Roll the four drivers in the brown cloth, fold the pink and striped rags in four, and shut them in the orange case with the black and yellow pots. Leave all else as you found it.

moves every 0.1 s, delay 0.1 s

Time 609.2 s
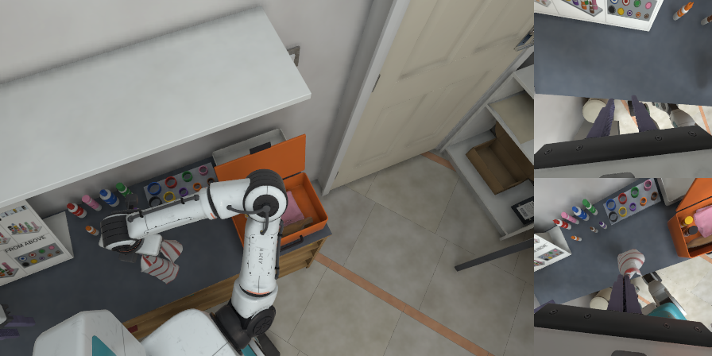C567 R418739294487599507598514487003e500663306 L326777246509600503579491561040e326703170

hold
hold
hold
hold
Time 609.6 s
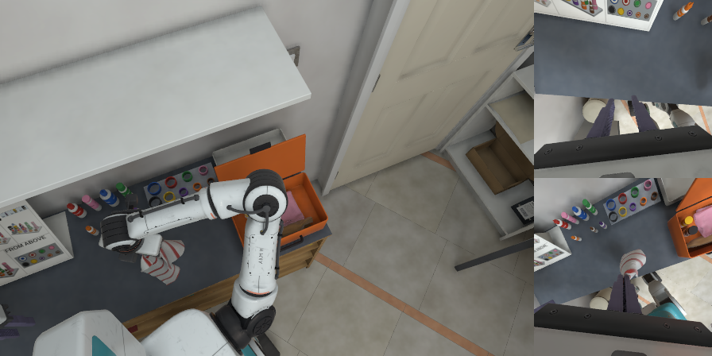C567 R418739294487599507598514487003e500663306 L326777246509600503579491561040e326703170

hold
hold
hold
hold
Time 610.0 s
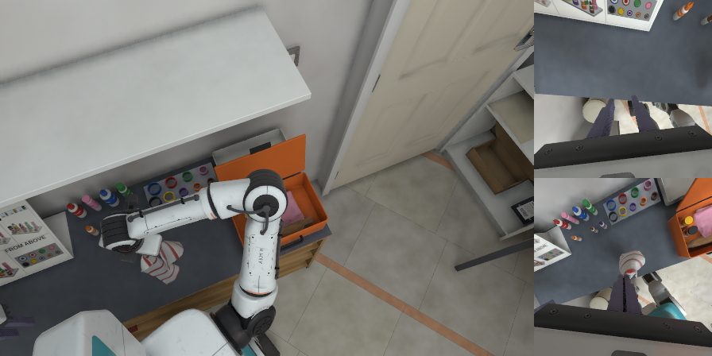C567 R418739294487599507598514487003e500663306 L326777246509600503579491561040e326703170

hold
hold
hold
hold
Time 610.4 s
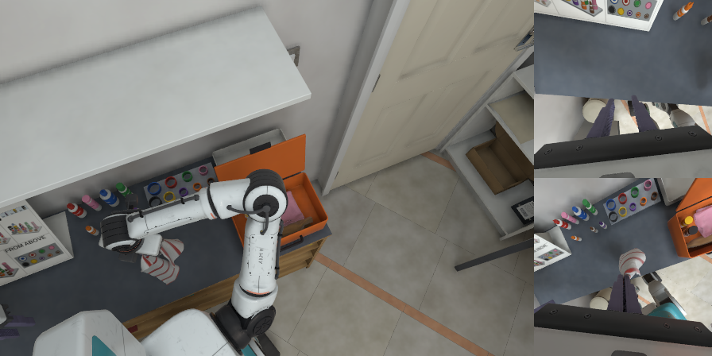C567 R418739294486599507598514487003e500663306 L326777246509600503579491561040e326703170

hold
hold
hold
hold
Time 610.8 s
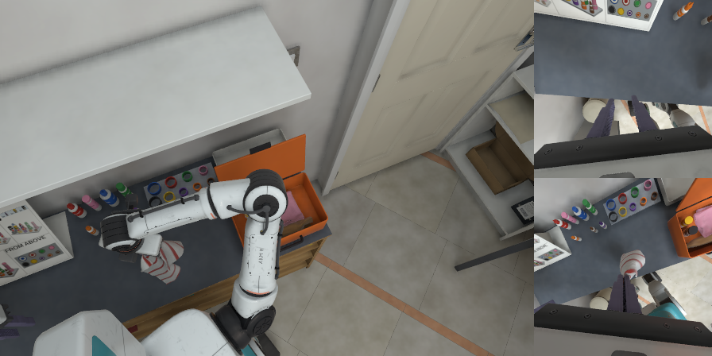C567 R418739294486599507598514487003e500663306 L326777246509600503579491561040e326703170

hold
hold
hold
hold
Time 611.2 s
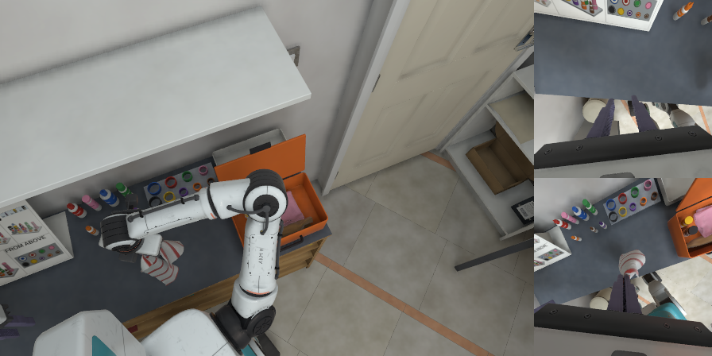C567 R418739294486599507598514487003e500663306 L326777246509600503579491561040e326703170

hold
hold
hold
hold
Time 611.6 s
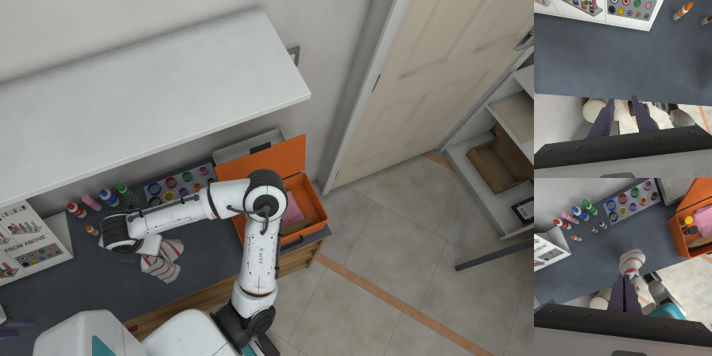C567 R418739294486599507598514487003e500663306 L326777246509600503579491561040e326703170

hold
hold
hold
hold
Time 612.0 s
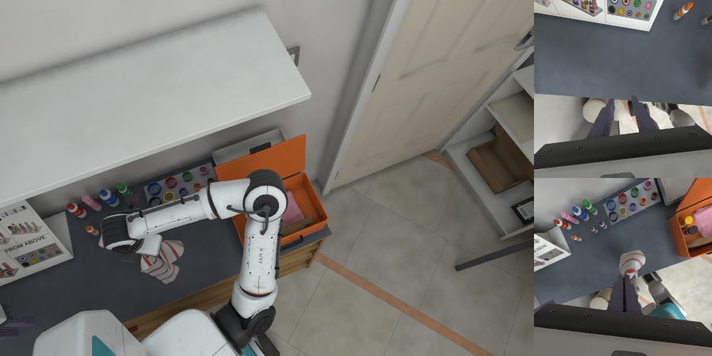C567 R418739294487599507598514487003e500663306 L326777246509600503579491561040e326703170

hold
hold
hold
hold
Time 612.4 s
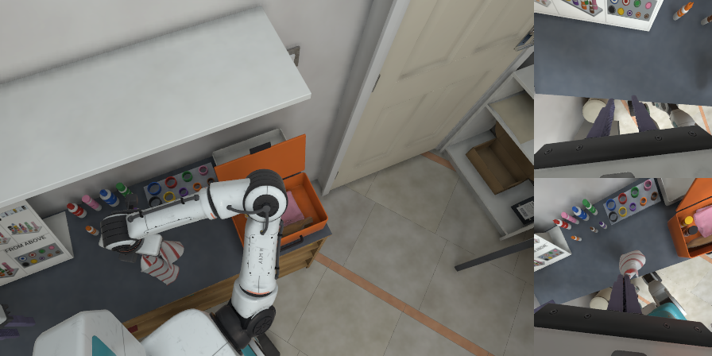C567 R418739294486599507598514487003e500663306 L326777246509600503579491561040e326703170

hold
hold
hold
hold
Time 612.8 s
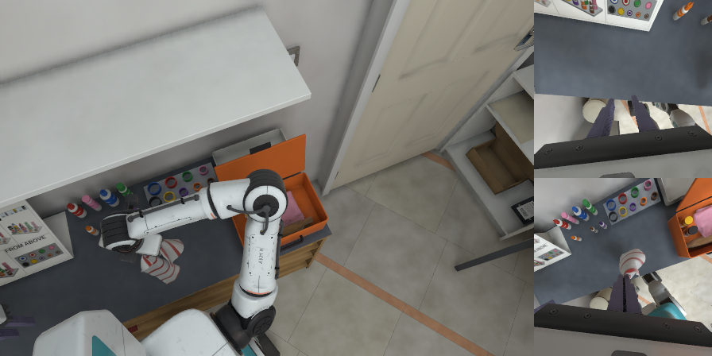C567 R418739294486599507598514487003e500663306 L326777246509600503579491561040e326703170

hold
hold
hold
hold
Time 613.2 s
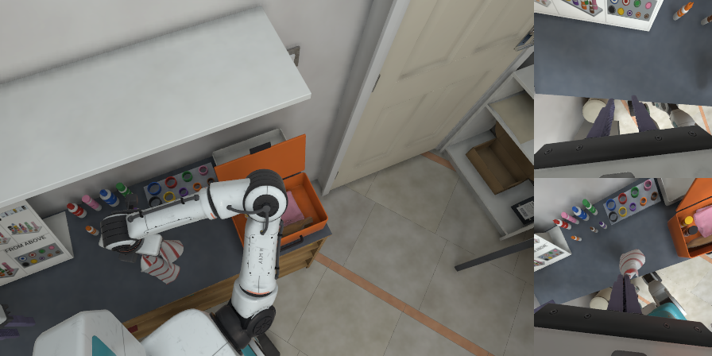C567 R418739294486599507598514487003e500663306 L326777246509600503579491561040e326703170

hold
hold
hold
L507501502502503500500
L515502504505506500500
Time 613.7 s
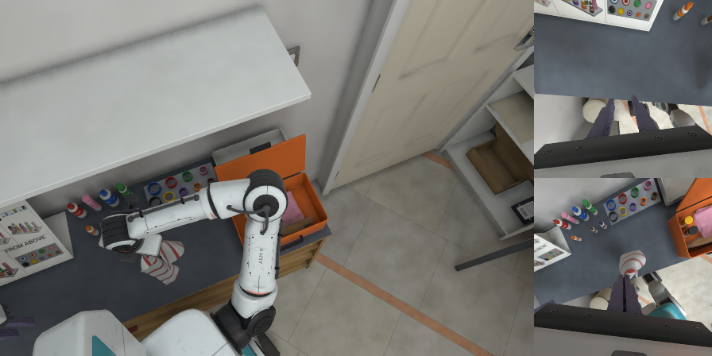C567 R418739294487599507598514487003e500663306 L326777246509600503579491561040e326703170

L523502506508508500500
L528503508510510499497
L530504509511511499500
L530504508511512499500
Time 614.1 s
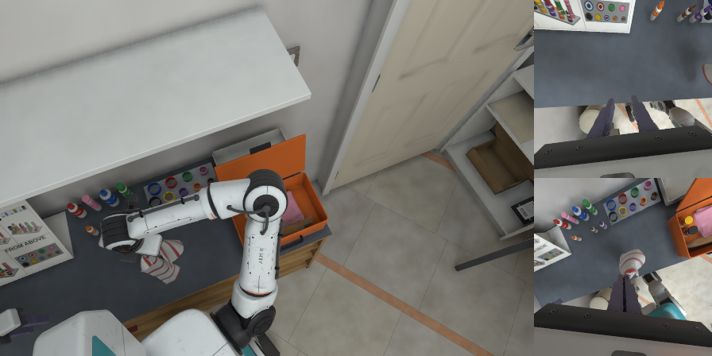C567 R418739294487599507598514487003e500663306 L336778250510599514586485548040e326705166

L530503508511512499500
L529503509511511498500
L528504509511511499500
L528504508511511499500
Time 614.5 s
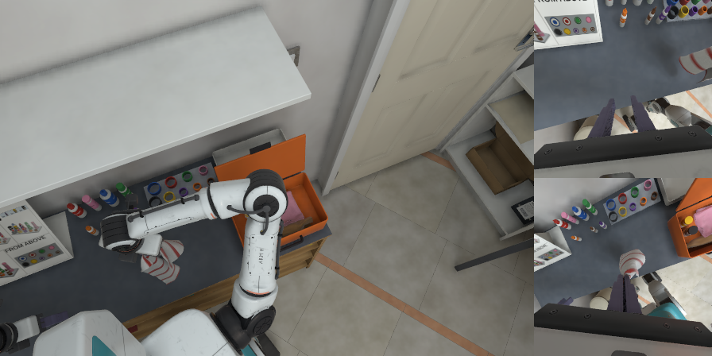C567 R418739294487599507598514487003e500663306 L349780254514595528593477529037e326708162

L528503508511511499497e501504495
L527503508511512499500
L527503508511512499500
L527504508511511498500
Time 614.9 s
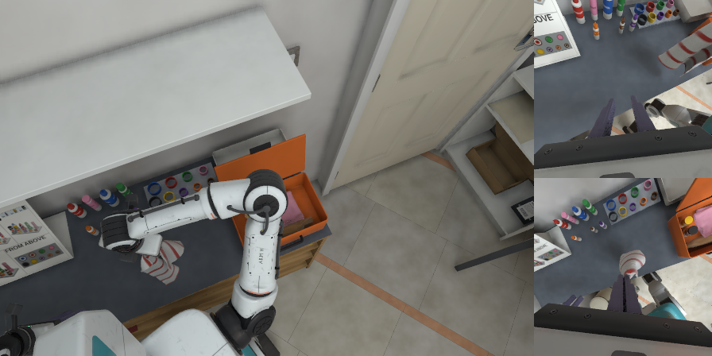C567 R418739294487599507598514487003e500663306 L361781257521589540596474509034e326710159

L526504508511511499500
L526503507511511499500
L526503507511511499500
L525503508511511499497
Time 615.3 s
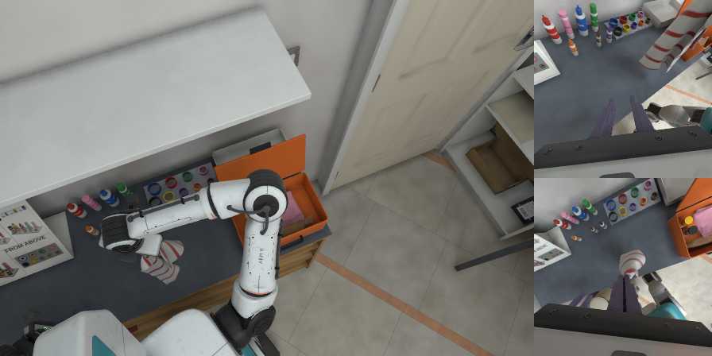C567 R418739294486599507598514487003e500663306 L373783261530581550595473488034e325714158

L525504507511512499500
L524504507511512499500e499506506
L523504507510511499500e498504508
L523503507511511499500
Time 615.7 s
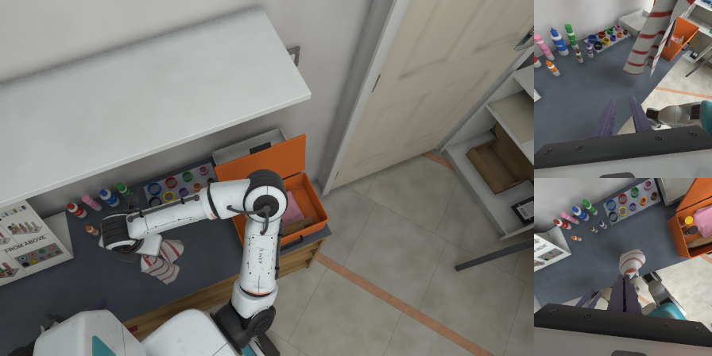C567 R418739294487599507598514487003e500663306 L383784264540572557591476467031e325717160

L523504506511511499500
L522504506511511499497
L522504506511511499500
L522504506511511499500
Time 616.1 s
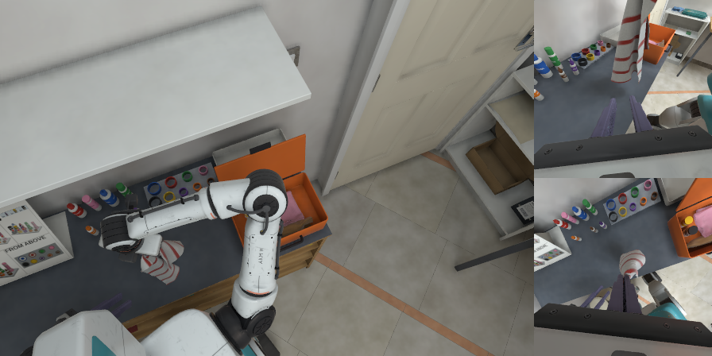C567 R418739294487599507598514487003e500663306 L393786267550562560584482449030e324721164

L521504506511511500500
L521503505511511500500
L520503505511511499500
L520504505510511499500
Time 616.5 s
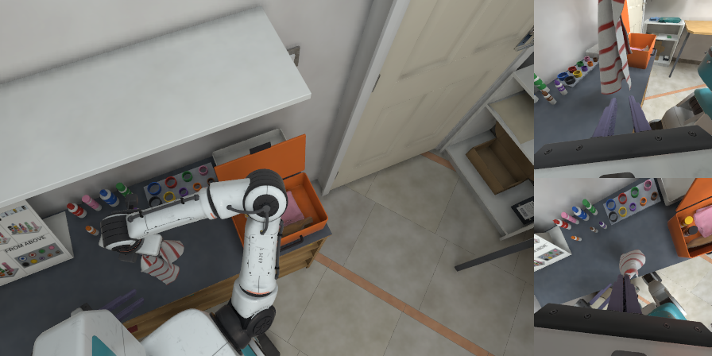C567 R418739294487599507598514487003e500663306 L402788270561552560574491433028e323727169

L519505505509510499500
L519505505508508499500
L518505505506505499500
L515506507e501505517
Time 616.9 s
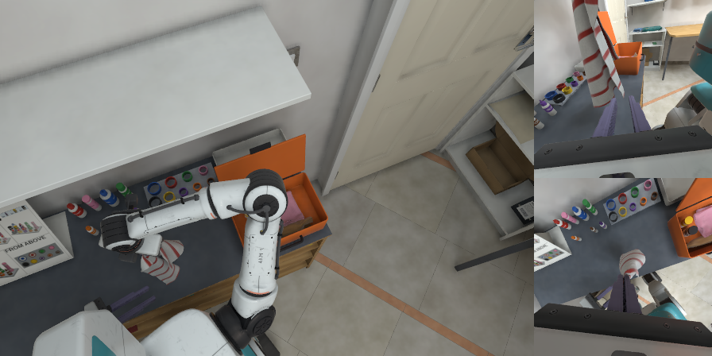C567 R418739294487599507598514487003e500663306 L411790272569544557564499423028e325738173

L514506509501500499500e500501520
L513506510501499498500e502504519
L513507511501500498500
L512507511501500499500
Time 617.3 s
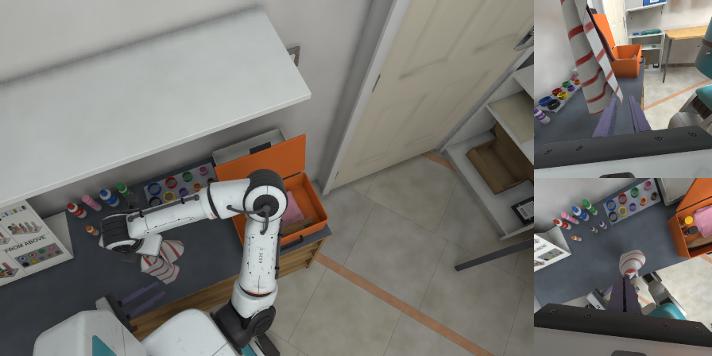C567 R418739294487599507598514487003e500663306 L417792277570541558564499423028e325741180

L511507512501500499500
L510507511501500499500
L507506509501500499500
L505504506501500499500
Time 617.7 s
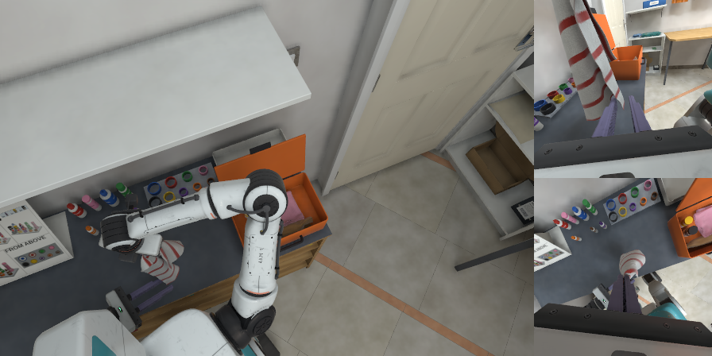C567 R418739294487599507598514487003e500663306 L422795282571538558563500423028e327744188

hold
hold
hold
L500500500500499500494
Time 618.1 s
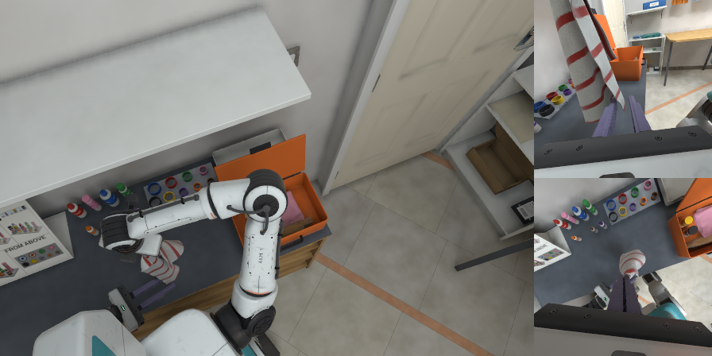C567 R418739294487599507598514487003e500663306 L422796283572538559563500423028e328747189

hold
hold
hold
L500500500500500500494
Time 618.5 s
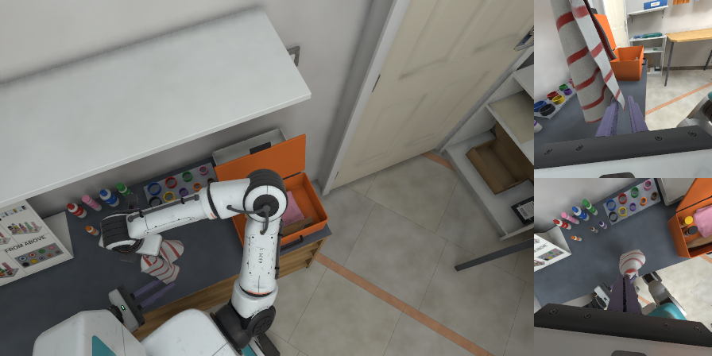C567 R418739294487599507598514487003e500663306 L423796283571538559564500423022e328746189

hold
L500500500500500500494
hold
L500500500500500500497
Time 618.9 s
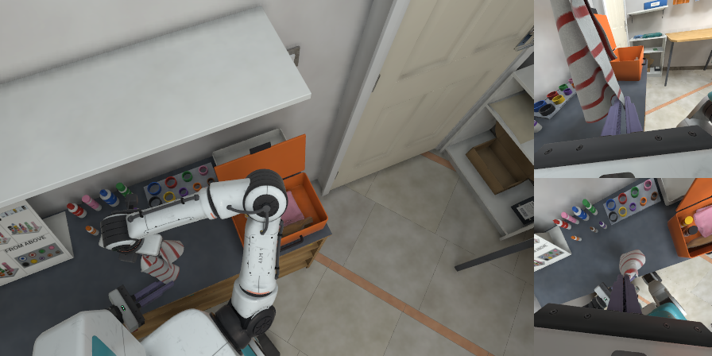C567 R418739294486599507598514487003e500663306 L423796283571538559564500423010e328746189

hold
L500500500500500500497
hold
hold
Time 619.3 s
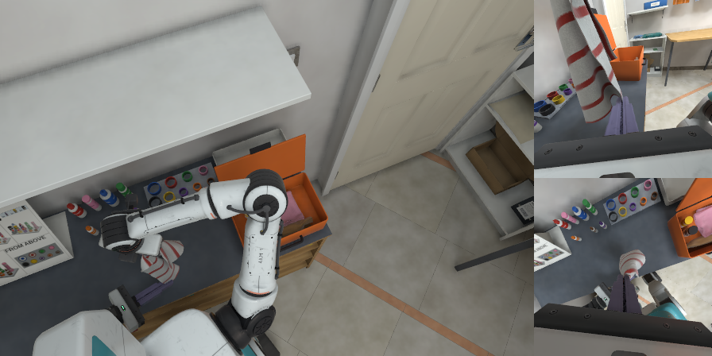C567 R418739294486599507598514487003e500663306 L423796283571538559564500423002e328746189

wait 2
L500500500500500500504
L497498499499501501500
R501500500e500504504 L491493498498501502500
Re500506506 L483486496497501504500
R501501500 L477480495495501506500e490463494
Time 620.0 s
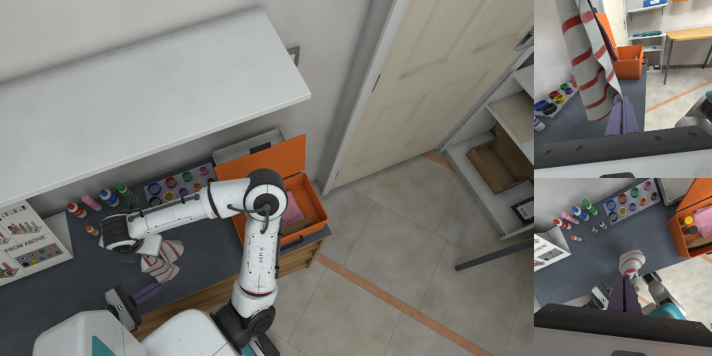C567 R418739294487599507598514487003e500663307 L420794282571540558563500423002e327744189

R501501500e499506506 L473476494494501508500
R501501500e499507508 L472474494494501508500
R502502501e500507508 L473474495494502507500
R502502501e500506507 L474473495494502507500
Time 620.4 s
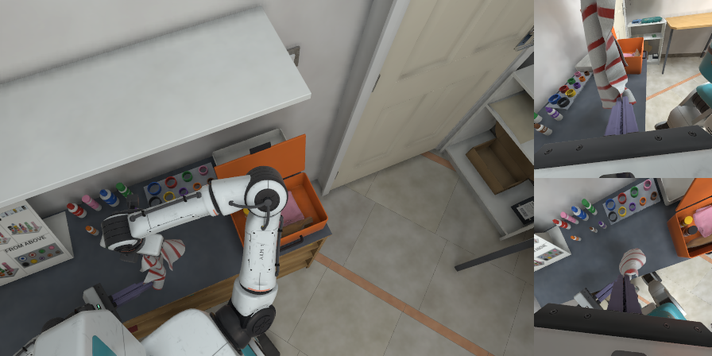C567 R418740294486599507598514487003e500666309 L408783279566553553563500422002e323728184

R503502501500498500521e501507506 L474472496494502509500
R504503501500495500500 L474471496493502510500
R505504503500492500500 L473469497492502511500
R508505504499490500500 L473467497492503512500
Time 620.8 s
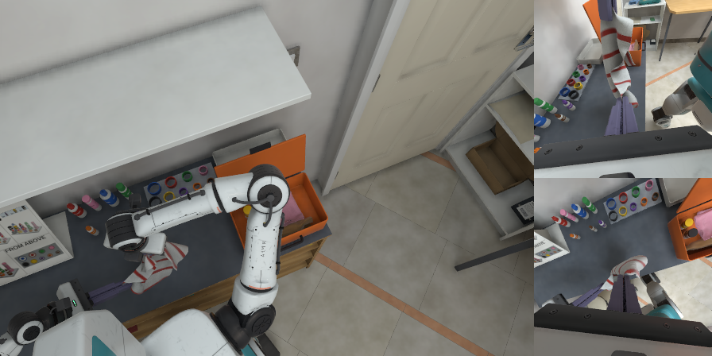C567 R420741295486599506599514492003e501669312 L396771277560566545560500420002e323716180

R511506506499489500500 L473465497491503513500
R512507507499489500500 L474465498491503513500e507468510
R511508507499489499500 L476466498491503512500e509468513
R509509507500489499500 L478470498491503512500
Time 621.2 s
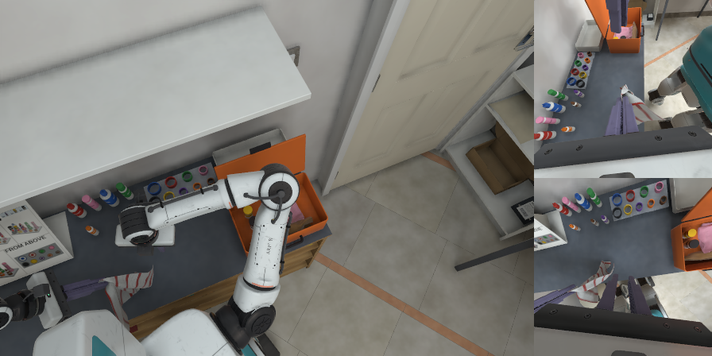C567 R424744298485599502599514508024e506674315 L385755276548581534557501418002e325704182

R507509506500488500500 L481476498492503512500
R503509504501487501500 L486482498494502511500
R500510503502485502500 L490486499495501508500
R498511502503483502500 L491489499496501506500
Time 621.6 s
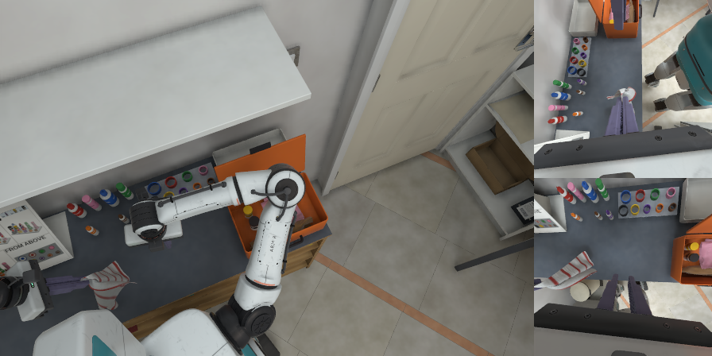C567 R427748300484599501595515527024e510679318 L378745275535591522554500416002e329693188

R497512503503483502500e501512507 L491490500497501505500
R496513503503483502500 L492490499497501505500
R496514503503482503500 L494490499497501505500
R496514502503482503500 L494491499497501505500
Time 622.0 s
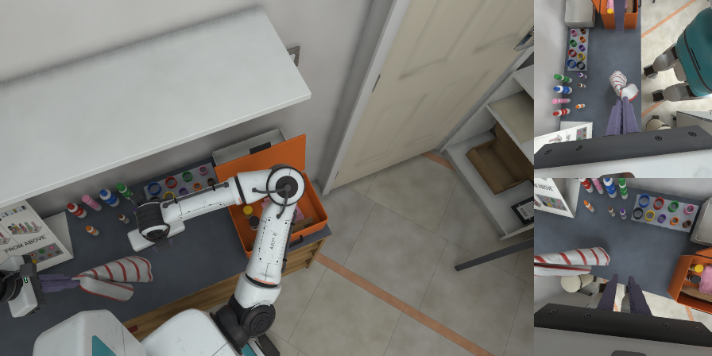C567 R425753301481598500584516552024e510683321 L374741274528595517553500415002e332689192

R496514502503483503500 L494493499497501505500
R495515501503483503500 L494494499497502505500
R495515501503482503500 L495494500497502505500e507490506
R496515501504482503500 L495495500498501505500e508489505
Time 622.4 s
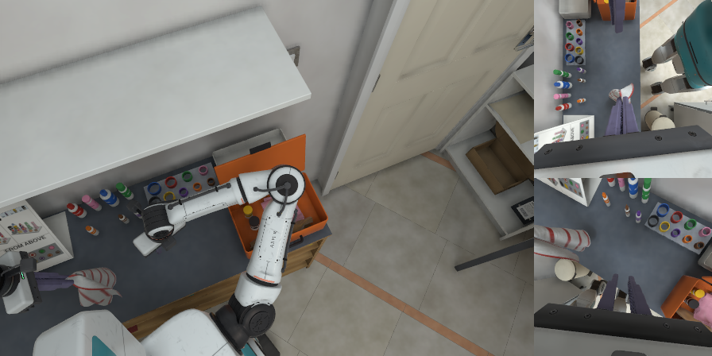C567 R423760302477597499566517573024e511687323 L371738274521597512551500414002e334685195

R496514501504483503500 L496495499498501505500e507491505
R496513500503483502500 L496496498497501505500
R495512499503483503500e502502501 L497496499497501505500
R494511499503484507500e509504499 L497498500498501504500
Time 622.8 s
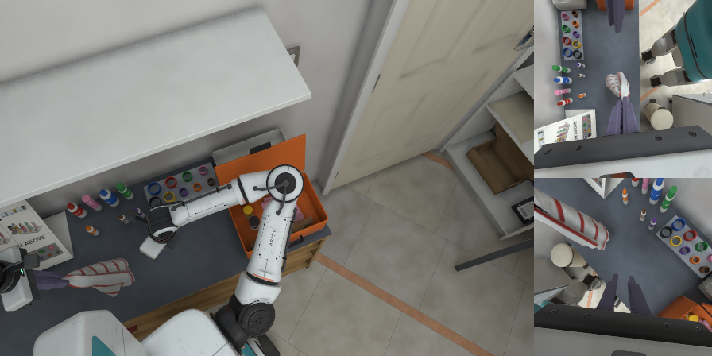C567 R421766302473596497544515589024e511691325 L370736273514599508550500413002e337681197

R494509498502486510500e515507498 L498498500499501503500
R494508498501487512500e519512498 L499498499499500502500
R493508497502486512500e518514499 L498498500499500502500
R493509497502486512500e515513498 L498498500499501502500
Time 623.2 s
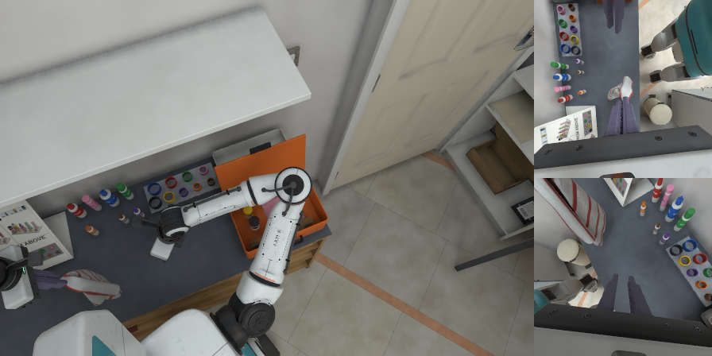C567 R419770301460591493521517596024e516694324 L369735273510599506549500413002e339680199

R493508496501487512500e515512497 L498498500499501502500
R493507496501487512500e514511497 L499498499499501502500
R493507496501487512500e512510498 L499498499499501502500
R492507495501487513500e510509498 L499498500499500502500
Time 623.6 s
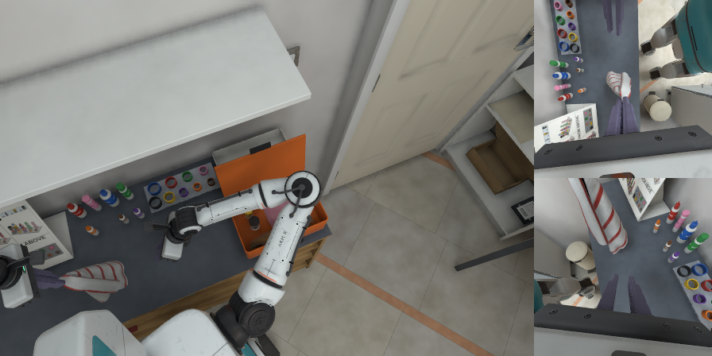C567 R415773299446583485498517599024e523699323 L368734273507600504548500412002e340679200

R492507494501486513500e507510499 L499499500499500502500
R493507494502486512500e505511500 L499499499499501502500
R493506494502487512500e503512501 L498499499499501502500
R493506494501487512500e502514502 L498499500499500502500
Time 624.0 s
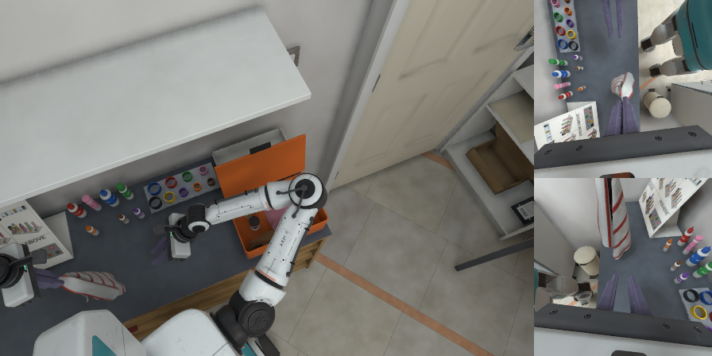C567 R412776297436572474475513596024e526704323 L368733273504600502547500412002e341678201

R493505493501486512500e501516503 L499499500499500502500
R493504493502486513500e500517503 L499500500499501502500
R494504493502487512500e497513504 L499500500499501502500
R495503495502490509500e494506504
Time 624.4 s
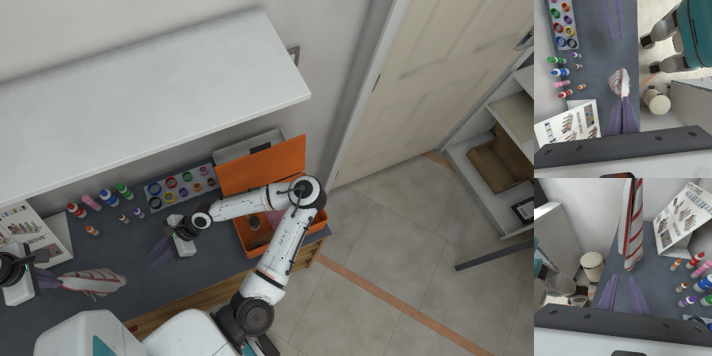C567 R409779294430561461455505589024e526710324 L367733273501600501547500412002e342677202

R497502497501494506500e496503503 L500500499499500501500
R499501498
L500499500
hold
